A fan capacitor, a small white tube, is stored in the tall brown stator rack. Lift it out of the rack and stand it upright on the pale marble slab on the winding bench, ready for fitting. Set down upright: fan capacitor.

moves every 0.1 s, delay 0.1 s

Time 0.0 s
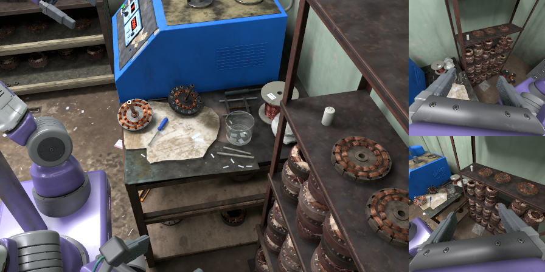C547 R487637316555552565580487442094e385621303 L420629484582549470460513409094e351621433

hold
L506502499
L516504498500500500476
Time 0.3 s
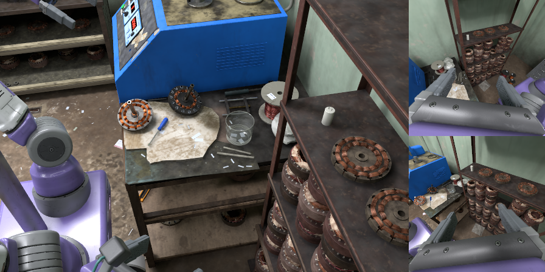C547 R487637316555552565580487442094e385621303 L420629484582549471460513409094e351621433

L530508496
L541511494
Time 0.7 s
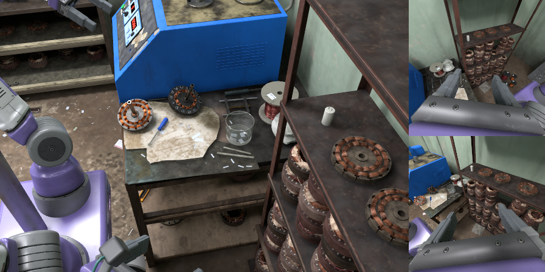C547 R487637316555552565580487442094e385621303 L434633482582549470459513410070e353619433

L553516490500502500500
L553516490499502500500
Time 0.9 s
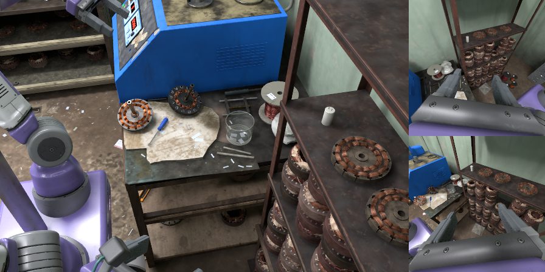C547 R487637316555552565580487442094e385621303 L445637481581549469458513410070e357618436

L553516489499503501500
L553517488499503501500
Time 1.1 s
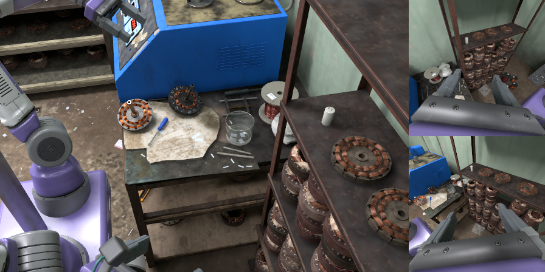C547 R487637316555552565580487442094e385621303 L456640478581549467456512411070e361616439

L552517487499503501500
L552517486498503501500
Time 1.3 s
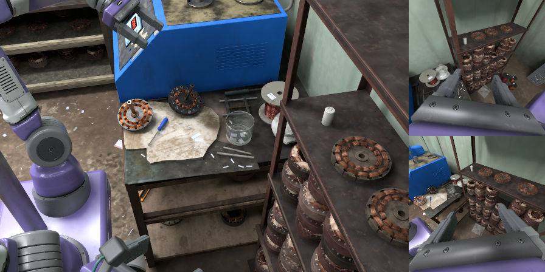C547 R487637316555552565580487442094e385621303 L468644476579550465454511412070e367615443

L552518486498502501500
L551519485499501501500
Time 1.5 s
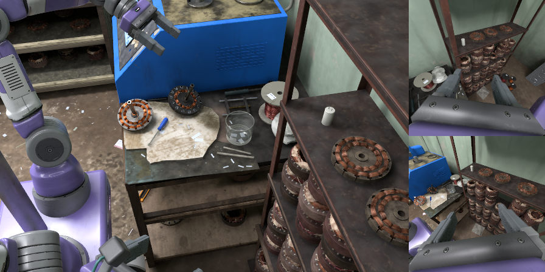C547 R487637316555552565580487442094e385621303 L479647473578550462452509413070e373614447

L550519484499501501500
L550520483499500501500
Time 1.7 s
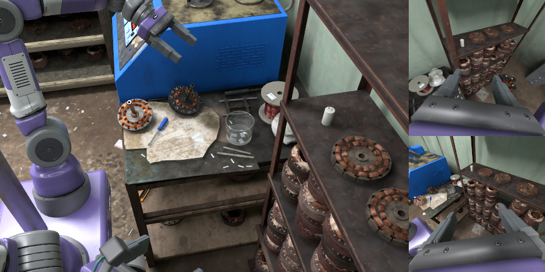C547 R487637316555552565580487442094e385621303 L490652470577551461451508413070e381614451

L549521481499498501500
L549521480499496501500
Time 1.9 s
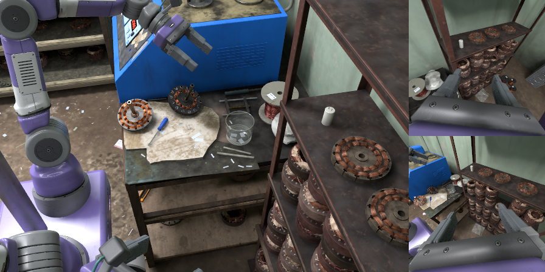C547 R487637316555552565580487442094e385621303 L500656466576551460451506413070e388614454

L548522480499494501500
L548522481499491501500
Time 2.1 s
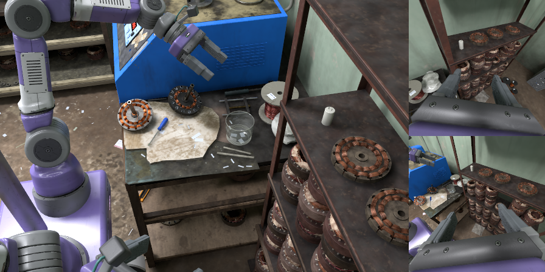C547 R487637316555552565580487442094e385621303 L510661462577552462453505412070e396614456

L549522484499488501500
L551521486499485501500
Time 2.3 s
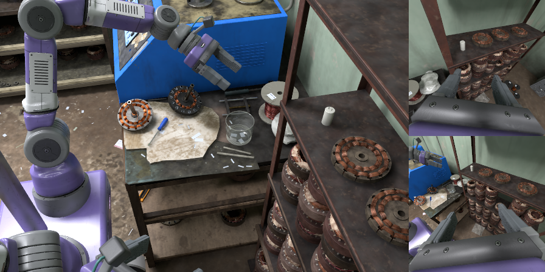C547 R487637316555552565580487442094e385621303 L521666458579552467459504409070e403616457

L552520489499483501500
L553519491499481501500
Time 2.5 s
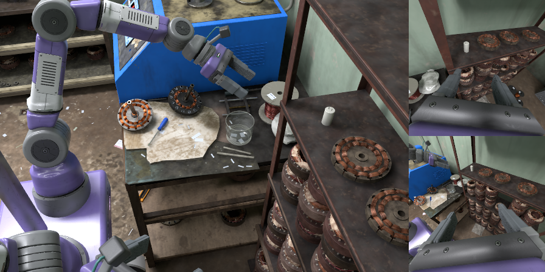C547 R487637316555552565580487442094e385621303 L531670455581553476470503405070e411617457

L554518494499481501500
L555516495499482501500
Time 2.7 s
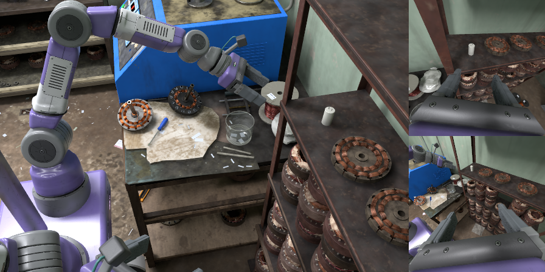C547 R487637316555552565580487442094e385621303 L543675453583554486483501401070e420619454

L553514497499485500500
L551512498500489500500
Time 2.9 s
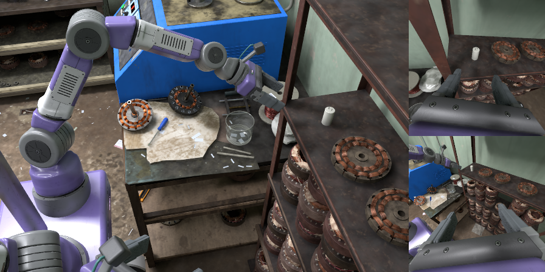C547 R487637316555552565580487442094e385621303 L554678452584555496495500400070e432622447

L545511500500493500500
L538508500500496499500
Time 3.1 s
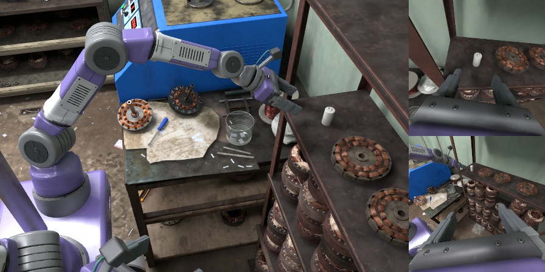C547 R487637316555552565580487442094e385621303 L564681452583555501501500400070e442627440

L528506501
L520503502
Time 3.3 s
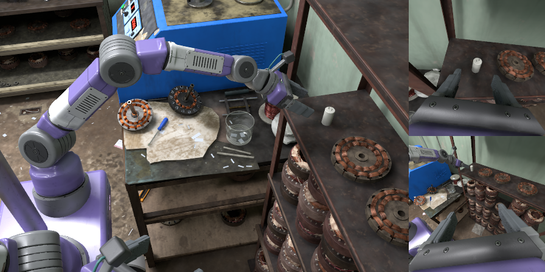C547 R487637316555552565580487442094e385621303 L572683452584555503504500400070e450633436

L511501501
L504500501
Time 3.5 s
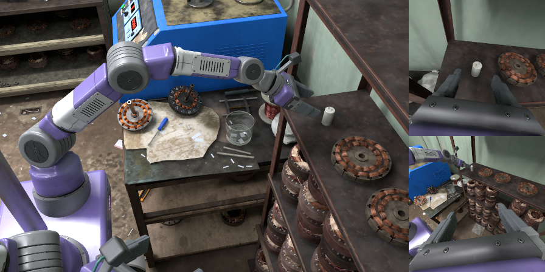C547 R487637316555552565580487442094e385621303 L576684452584554503504500400070e454637435

hold
L500500500
hold
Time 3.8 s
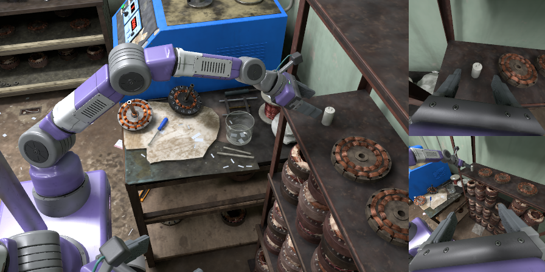C547 R487637316555552565580487442094e385621303 L576684452584554503504500400070e455638434

L505504500
L512509500
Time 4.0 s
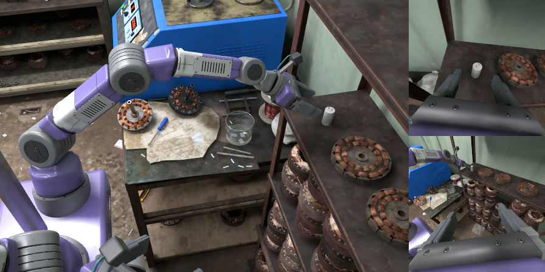C547 R487637316555552565580487442094e385621303 L576684452584554503504500400070e455638434

L519514501
L524517501
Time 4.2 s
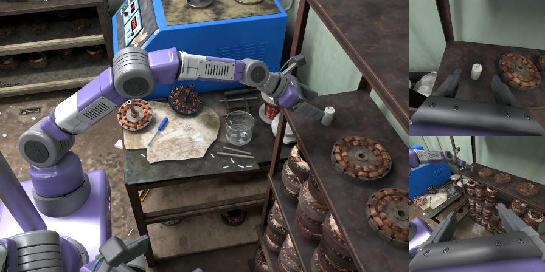C547 R487637316555552565580487442094e385621303 L579686452584554503504500400070e457640434

L523516501
L519514500
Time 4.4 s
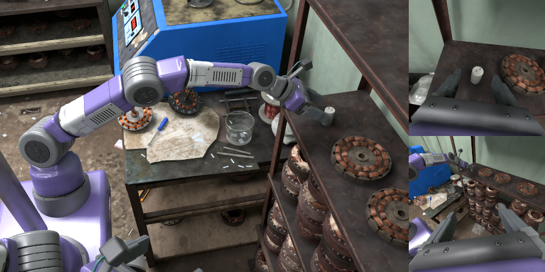C547 R487637316555552565580487442094e385621303 L584690453584555503504500400070e462647434

L514510501500500500500
L511507501
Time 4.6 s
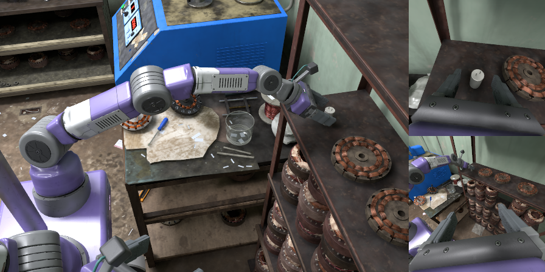C547 R487637316555552565580487442094e385621303 L588693453584555503504500400070e465654434

L507504500
hold
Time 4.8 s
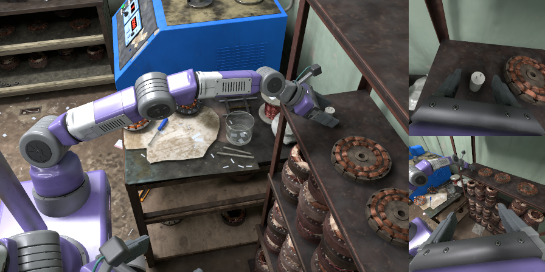C547 R487637316555552565580487442094e385621303 L590694453584555503504500400070e468659434

hold
hold
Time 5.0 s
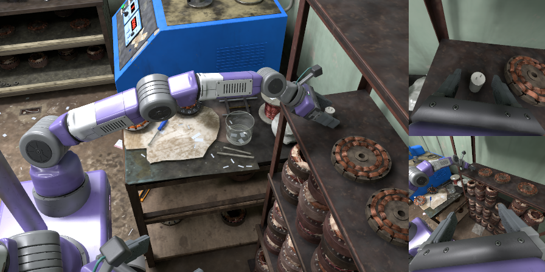C547 R487637316555552565580487442094e385621303 L590694453584555503504500400070e468661435

hold
L500500500500500500460
L500500500500500500460
L500500500500500500460
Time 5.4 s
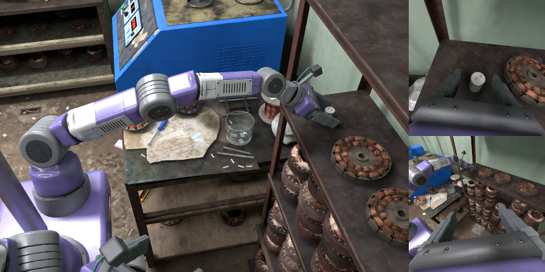C547 R487637316555552565580487442094e385621303 L590694453584555503504500400070e468660435

hold
L500500500500500500460
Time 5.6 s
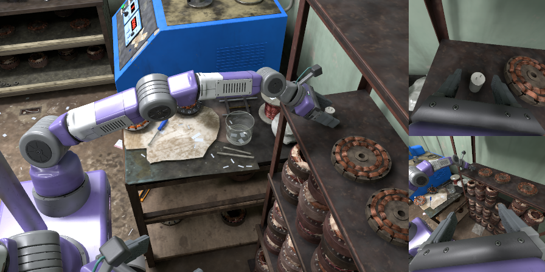C547 R487637316555552565580487442094e385621303 L590694453584555503504500400062e468660435

L500500500500500500472
hold
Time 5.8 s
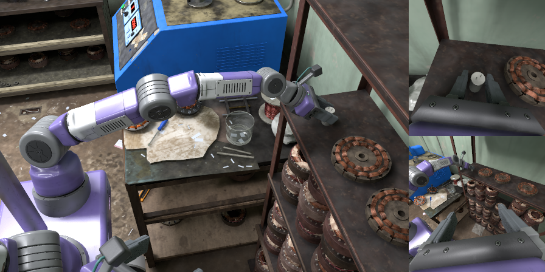C547 R487637316555552565580487442094e385621303 L590694453584555503504500400033e468660435

hold
hold
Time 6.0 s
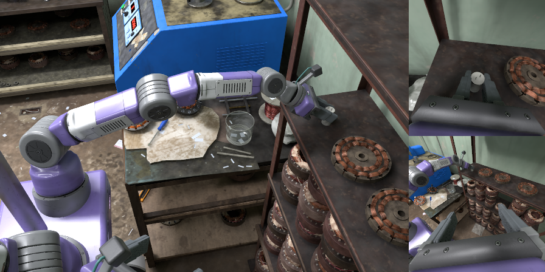C547 R487637316555552565580487442094e385621303 L590694453584555503504500400027e468660435

hold
L499499500
L497492500500500500490
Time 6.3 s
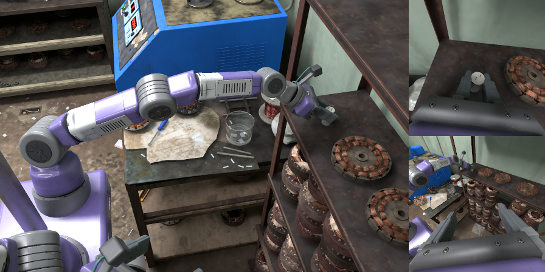C547 R487637316555552565580487442094e385621303 L590694453584555503504500400027e468660435

L492484499
L483477498
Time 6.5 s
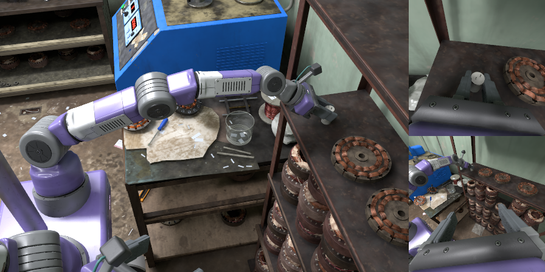C547 R487637316555552565580487442094e385621303 L590692453584555503504500400027e468659434

L473473496
L462476494500501500500
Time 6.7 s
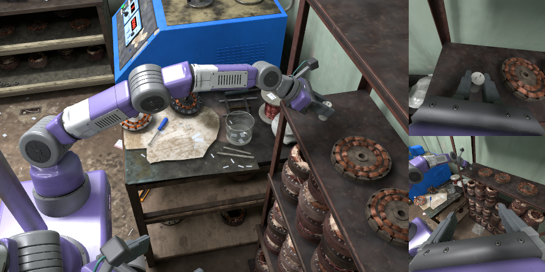C547 R487637316555552565580487442094e385621303 L585687452584554503504500400027e465652434

L455484495500502501500
L452498504500502501500
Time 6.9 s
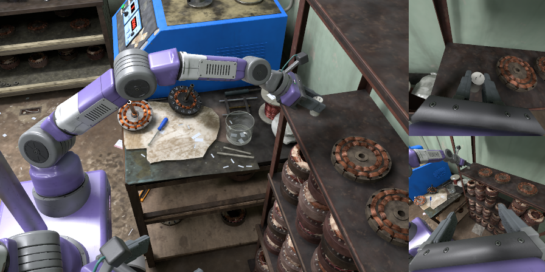C547 R487637316555552565580487442094e385621303 L577682451584554502503500400027e458641433

L452511514500502501500
L455521523
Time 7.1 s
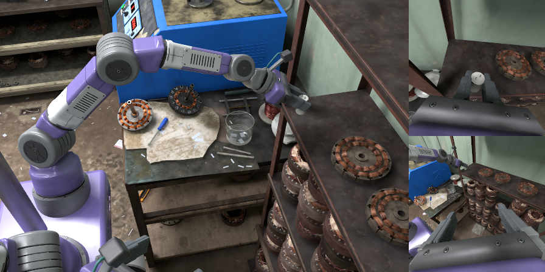C547 R487637316555552565580487442094e385621303 L567682452584554502502500400027e449631436

L458526529
L461530532500497500500
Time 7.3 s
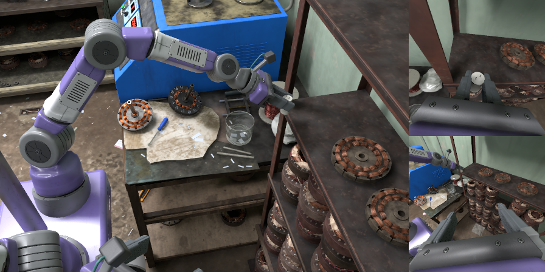C547 R487637316555552565580487442094e385621303 L557687457584555501501500400027e441627444

L464530534500494500500
L466531535500491500500
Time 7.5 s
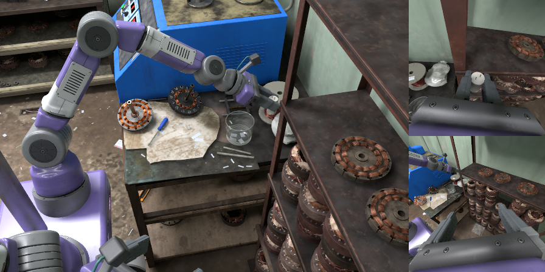C547 R487637316555552565580487442094e385621303 L549693464584554504504500400027e435627455

L466531535500490500500
L465532534499488500500e484507524
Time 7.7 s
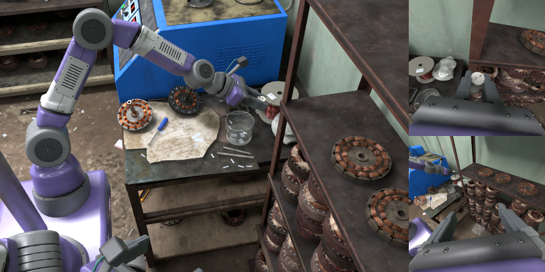C547 R487637316555552565580487442094e385621303 L542700472583554510511501401027e430628463

L464532533499488500500
L463532531500487500500
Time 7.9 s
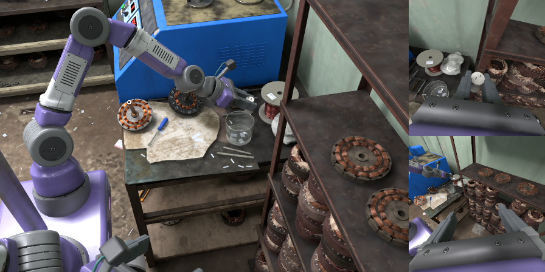C547 R487637316555552565580487442094e385621303 L534706479582554516520500402027e426630469

L461532530500486501500
L460533528500486501500
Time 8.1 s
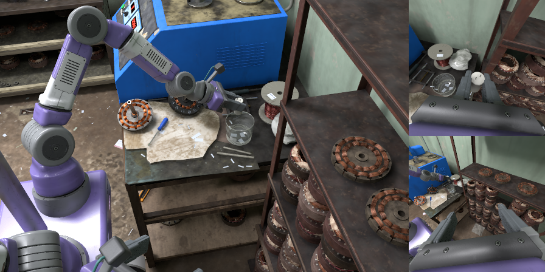C547 R487637316555552565580487442094e385621303 L526713485580554524529500404027e423631472

L459533527500486500500
L457533525500486500500
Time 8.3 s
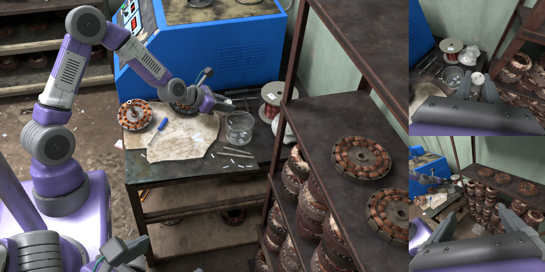C547 R487637316555552565580487442094e385621303 L517720491577555532539500408027e421632475

L456532523500486500500
L456532522500486500500
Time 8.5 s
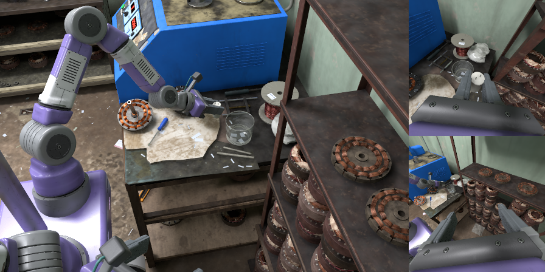C547 R487637316555552565580487442094e385621303 L508727496574555540548500412027e420635478

L455533520500486500500
L455533519500485500500
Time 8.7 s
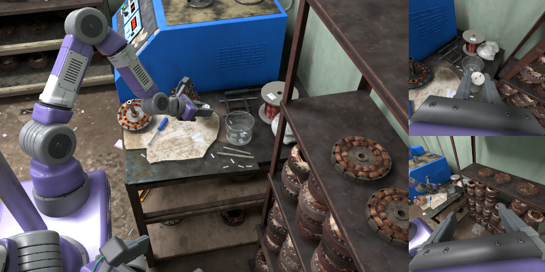C547 R487637316555552565580487442094e385621303 L498734501569554547557500418027e419637481

L456534517500485500500
L458537517500486501500
